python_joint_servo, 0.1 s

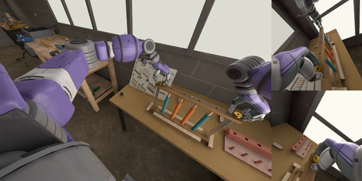R joints 108 21 -109 73 78 -105 140, 534 -188 309, 0 0 -100, -1 -100 0, 34, tips 15 23 125, 24 71 125, 7 72 126, -10 42 59. L joints 97 50 -90 80 113 -57 -44, 534 191 310, 0 0 -100, -41 91 0, 28, tips 16 -25 124, 23 -67 125, 6 -68 125, -10 -43 56. Torso joints 526. Base. Head 37 44. Camera 86 49 666, 58 43 -70, 60 -80 0
right.servo_j([1.881, 0.365, -1.910, 1.272, 1.367, -1.832, 2.440])
right.gripper.move(0.034)
right.move_thumb(0.015, 0.023, 0.125)
right.move_index(0.024, 0.071, 0.125)
right.move_middle(0.007, 0.072, 0.126)
right.move_ring(-0.010, 0.042, 0.059)
left.servo_j([1.688, 0.865, -1.578, 1.389, 1.968, -0.997, -0.764])
left.gripper.move(0.028)
left.move_thumb(0.016, -0.025, 0.124)
left.move_index(0.023, -0.067, 0.125)
left.move_middle(0.006, -0.068, 0.125)
left.move_ring(-0.010, -0.043, 0.056)
torso.move(0.526)
base.move(0.000, 0.000, 0.000)
head.move(0.638, 0.770)

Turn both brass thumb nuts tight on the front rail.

right.servo_j([1.898, 0.410, -1.919, 1.370, 1.315, -1.784, 2.365])
right.gripper.move(0.033)
right.move_thumb(0.015, 0.023, 0.124)
right.move_index(0.024, 0.070, 0.125)
right.move_middle(0.007, 0.071, 0.125)
right.move_ring(-0.010, 0.041, 0.064)
left.servo_j([1.708, 0.902, -1.614, 1.473, 1.874, -0.912, -0.559])
left.move_middle(0.006, -0.068, 0.124)
left.move_ring(-0.010, -0.043, 0.055)
